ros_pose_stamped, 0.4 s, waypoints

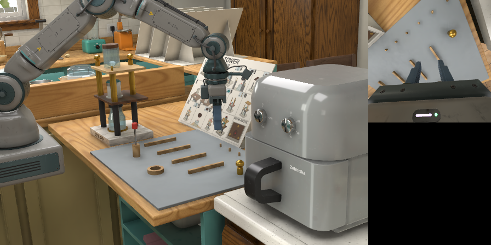R 574 -330 1028, 0 0 -100, -49 -87 0, 39. Base. Camera -154 -1482 1422, 46 85 -27, 87 -48 -5
pose: {position: {x: 0.5744, y: -0.3302, z: 1.0278}, orientation: {x: -0.968, y: 0.252, z: 0.001, w: 0.001}}
gripper: {position: 0.0395}
base: {forward: 0.0000, left: 0.0000, turn_left: 0.000}

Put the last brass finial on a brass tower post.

pose: {position: {x: 0.5856, y: -0.4232, z: 0.9695}, orientation: {x: -0.944, y: 0.330, z: -0.002, w: 0.000}}
base: {forward: 0.0000, left: 0.0001, turn_left: 0.000}
